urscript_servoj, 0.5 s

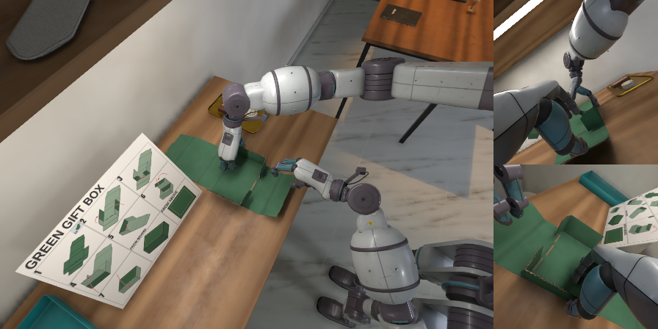R joints 58 30 -59 76 74 -74 -54, 700 -120 23, -1 -23 -97, 4 97 -23, 41, tips 21 20 153, 30 78 152, 6 84 152. L joints 4 8 -49 118 -56 -61 56, 497 -100 87, 61 0 -79, -79 0 -61, 57, tips 20 -13 154, 30 -90 155, 6 -90 154. Torso joints 562. Base. Camera 415 285 830, 26 -43 -87, -89 -46 -3
servoj([1.0209, 0.5198, -1.0329, 1.3197, 1.2968, -1.2974, -0.9377]) # right
rq_move(167) # right
set_thumb([0.021, 0.020, 0.153]) # right
set_index([0.030, 0.078, 0.152]) # right
set_middle([0.006, 0.084, 0.152]) # right
servoj([0.0761, 0.1370, -0.8555, 2.0648, -0.9687, -1.0613, 0.9819]) # left
rq_move(133) # left
set_thumb([0.020, -0.013, 0.154]) # left
set_index([0.030, -0.090, 0.155]) # left
set_middle([0.006, -0.090, 0.154]) # left
set_torso([0.562])
set_base([0.000, 0.000, 0.0000])

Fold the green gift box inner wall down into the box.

servoj([1.0188, 0.5132, -1.0474, 1.3084, 1.2773, -1.2935, -0.9366]) # right
rq_move(155) # right
set_thumb([0.021, 0.024, 0.153]) # right
set_index([0.030, 0.089, 0.155]) # right
set_middle([0.005, 0.091, 0.155]) # right
servoj([0.1928, 0.1664, -0.8742, 2.0291, -0.9183, -1.0952, 1.0132]) # left
rq_move(165) # left
set_thumb([0.023, -0.030, 0.152]) # left
set_index([0.030, -0.095, 0.155]) # left
set_middle([0.006, -0.095, 0.154]) # left
set_torso([0.561])
set_base([0.000, 0.000, -0.0004])
